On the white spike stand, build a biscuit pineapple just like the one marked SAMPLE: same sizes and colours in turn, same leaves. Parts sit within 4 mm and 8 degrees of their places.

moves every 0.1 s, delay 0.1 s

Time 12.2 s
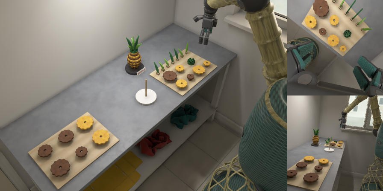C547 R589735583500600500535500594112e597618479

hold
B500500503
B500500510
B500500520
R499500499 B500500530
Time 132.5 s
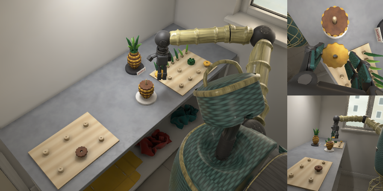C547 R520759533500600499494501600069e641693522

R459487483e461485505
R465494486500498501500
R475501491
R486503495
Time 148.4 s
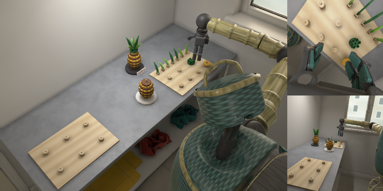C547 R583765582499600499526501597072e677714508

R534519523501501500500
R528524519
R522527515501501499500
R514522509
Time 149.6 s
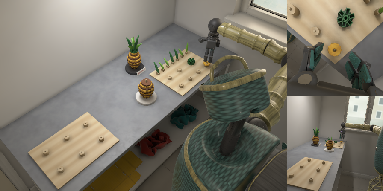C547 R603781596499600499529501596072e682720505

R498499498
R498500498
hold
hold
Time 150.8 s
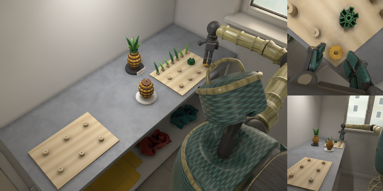C547 R603786595500600499528501596062e682720505

R500512499
R500505499
hold
hold
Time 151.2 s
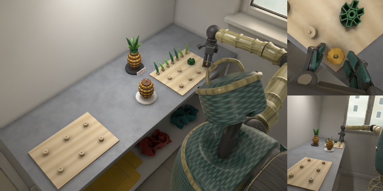C547 R603792595500600499528501596062e682721506

hold
hold
R498499498501500500481
hold
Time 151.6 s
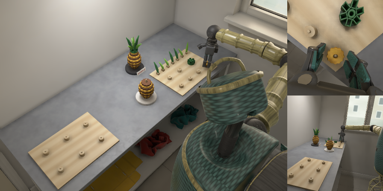C547 R603792595500600499528501596062e682721505

R499499498500500500500
R499499499
R499499499
R499493499
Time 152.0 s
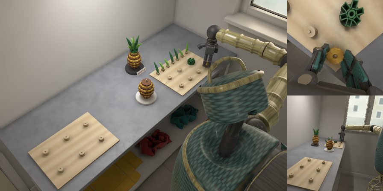C547 R603792595500600500528500596046e682721505

R498485498
R492476494500498500500
R484472488500497499500
R472475481500496499500
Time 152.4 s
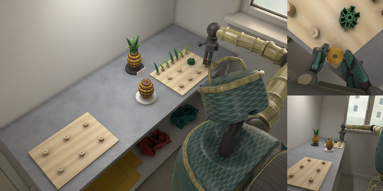C547 R602786595499600500527500596046e682720505

R462481474499496500500e492495506
R458484471499495500500
R458486471500495500500
R458486471500496500500
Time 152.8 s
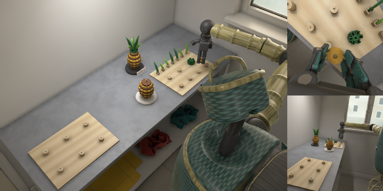C547 R588777585500600500521500598046e678717507

R459487471499496501500
R460487473499495501500
R460487473499495501500
R460487474499496500500e482488509
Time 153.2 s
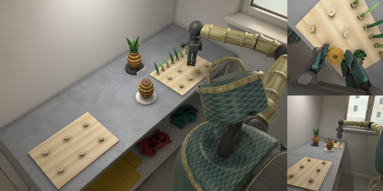C547 R569770572500600500514500599046e672710511

R461488474499496500500
R463489475499496501500
R463488474499496501500
R461486473500495501500
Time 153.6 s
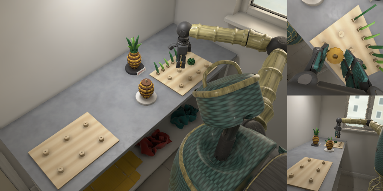C547 R551764560501600500508500600046e662702515

R458484471500495501500e472483509
R457485470500496500500e470484509
R459487471500496500500e469482508
R461489473500496501500e469482506
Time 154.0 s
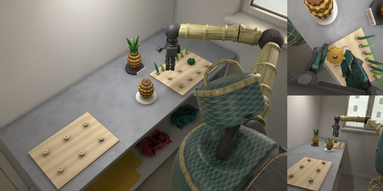C547 R533758548500600500501500600046e649694519

R462492474499496501500e468484506
R461494473499496500500e466485506
R462496474500497500500e466486505
R465499475500497500500e468488504
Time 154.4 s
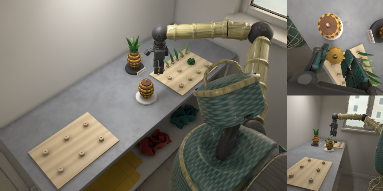C547 R516754537500600499495501600046e635686522

R468500477e470490503
R475500483500498501500e477493502
R483501489e485497501
R492500494
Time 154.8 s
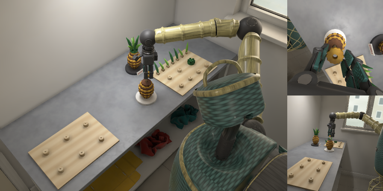C547 R503754527501600500491500600046e622682524

hold
hold
R499500499
R500501500
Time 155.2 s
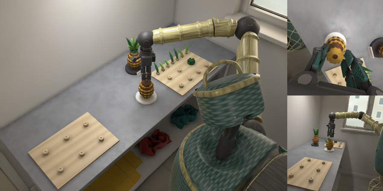C547 R501754526500600500491500600046e620681524

R501505501499500500500
R501510501
R500513501
R500513500
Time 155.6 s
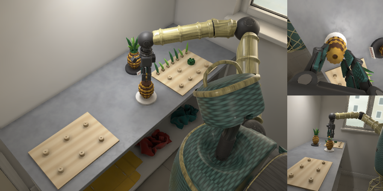C547 R501757526500600499491501600046e620682524

R500511499
R500511499
R500510500
R499509500
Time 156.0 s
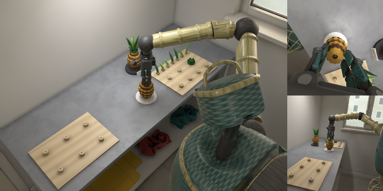C547 R501762526500600499491501600046e619684525

R499505499e500505502
hold
hold
hold
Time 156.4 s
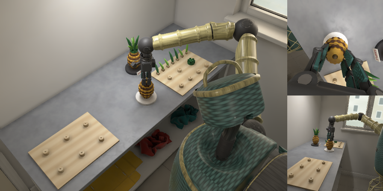C547 R501765526500600499491501600046e619685525

hold
R499500500500500500521
hold
hold
R500499499
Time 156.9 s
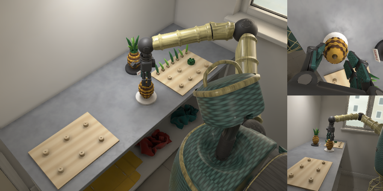C547 R501765526500600499491501600067e619685525

hold
R500492500
R501483501
R507477507500502500500
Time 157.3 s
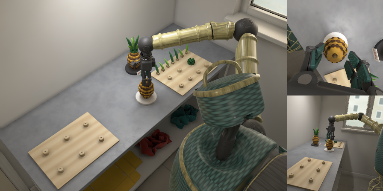C547 R501762527500600499491501600067e619685525

R516477515500504500500
R526490526500504500500e526507498
R534504534500504500500e531516499
R537512538500505499500e533517498
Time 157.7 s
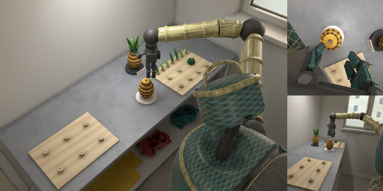C547 R509756535499600499496501600067e627684523

R536512538500505499500e529515497
R537512537500505500500e529515496
R538512537501505500500e529518496
R539512538501505499500e526517496
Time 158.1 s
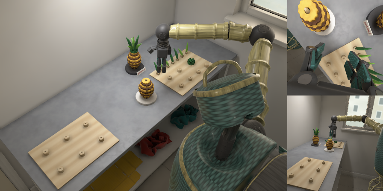C547 R526761552499600498504502600067e640691522

R537512538501504499500e524515495
R536511537501504500500e521513495
R537511537501505500500e519513495
R537511536501505499500e516513496
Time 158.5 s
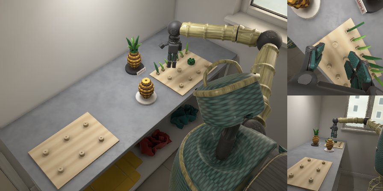C547 R542767568499600499510501599067e651698520

R536512536501504499500
R536511537501504499500
R536511537501505500500
R535513536501505500500
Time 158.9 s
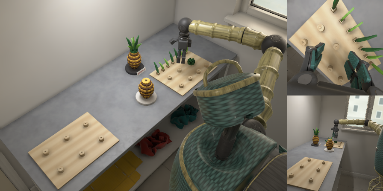C547 R559772585500600499517501599067e657703518

R534515534501504499500e506511499
R530517531501504499500
R527519527501504500500
R519516520
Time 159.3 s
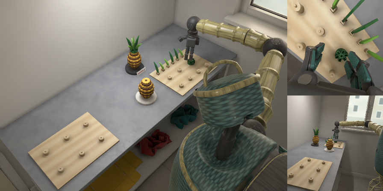C547 R573779599500600499524501597067e660708518

R512512512
R504506505501501499500
hold
hold
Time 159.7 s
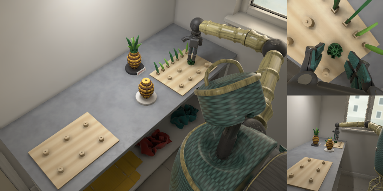C547 R578785605500600499526501597067e660709518

hold
hold
hold
R499506498500499500500
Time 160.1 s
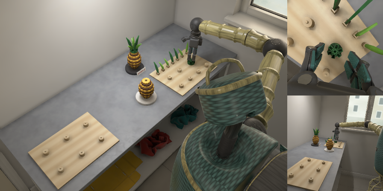C547 R578784604500600500526500597067e660709518

R499513498
R500520499
R501522500500499500500
R501520500
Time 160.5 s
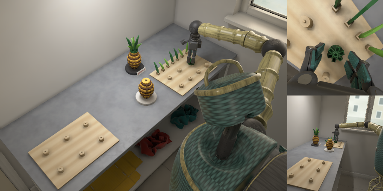C547 R578790604500600500524500597067e659710518

R501514500e501509501
R501507500e501507501
Re501502500
hold
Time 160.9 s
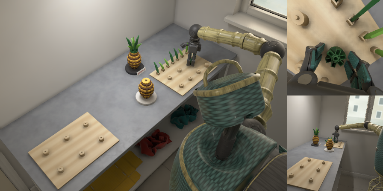C547 R578796604500600500524500597067e659712519

hold
hold
hold
hold
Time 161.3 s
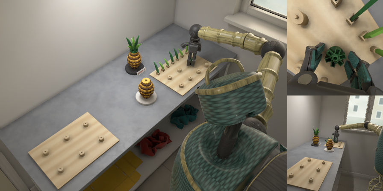C547 R578795604500600500524500597067e659712519

R499498499
hold
hold
hold
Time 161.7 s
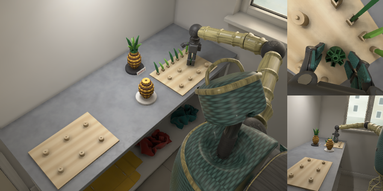C547 R578795604500600500524500597067e659712519

hold
R500500500500500500481
hold
hold
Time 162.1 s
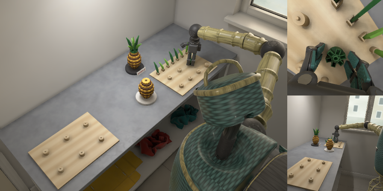C547 R578795604500600500524500597060e659712519

hold
R501497500
R500489499500499500500
R495479494500496500500
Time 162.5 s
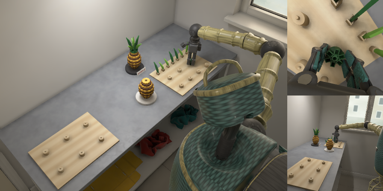C547 R578794604500600500524500597050e659712519

R487471487500492500500
R478471478500488500500
R470475470500487500500
R466478465500487500500
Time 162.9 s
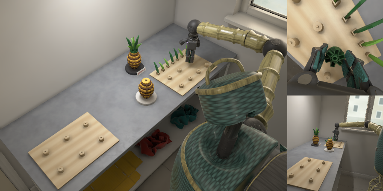C547 R572784598500600500510500599050e660709518

R464478464500487500500e495493501
R464479464500486500500e493493502
R465480465499486500500e491493503
R465480466499487500500e490492503
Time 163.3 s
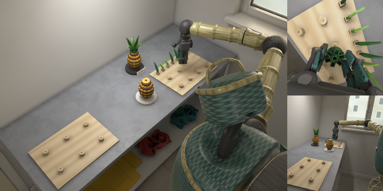C547 R557774583500600500490500599050e658705518

R466481466500487500500e488492504
R468482467500486500500
R470482468499486500500
R469482468499487500500
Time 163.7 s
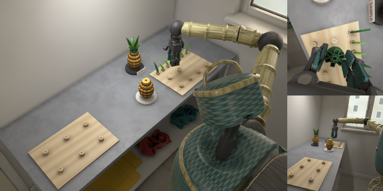C547 R542766568501600501470500595050e652700520

R466480466499487501500
R465480465499487501500e479487504
R466480466500487500500e478487504
R467484467500487500500e476487504
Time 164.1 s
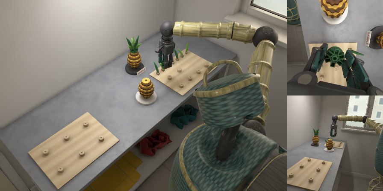C547 R528757553500600500451500587050e644693521

R467486467499488500500e475487504
R467490466499489500500e473488504
R467493467500490501500e473488503
R469497468500491501500e473488502
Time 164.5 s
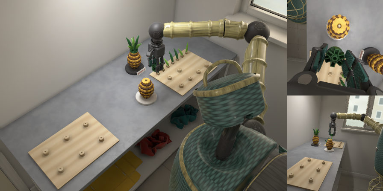C547 R513752539501600500437500577050e633687523

R471499470499493500500e474492503
R476500475499494500500
R483501483500496500500
R490500490500498501500
